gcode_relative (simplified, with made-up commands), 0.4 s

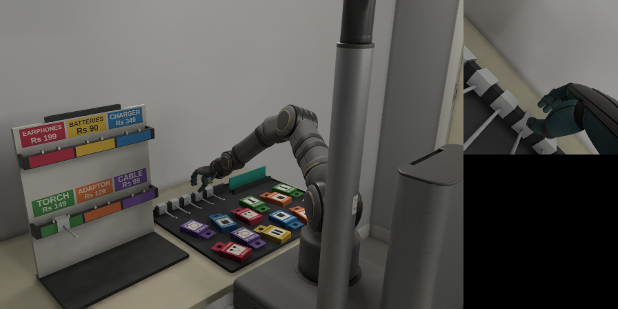R 684 -120 63, 30 0 -95, 95 0 30, 27, tips 19 36 103, 17 76 105, 4 76 105. Base. Camera -415 714 682, 70 -63 -34, -67 -75 0

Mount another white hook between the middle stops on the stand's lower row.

G91 G1 X2.7 Y1.6 Z-14.3 A0.0 B0.0 C-0.5 S27.7
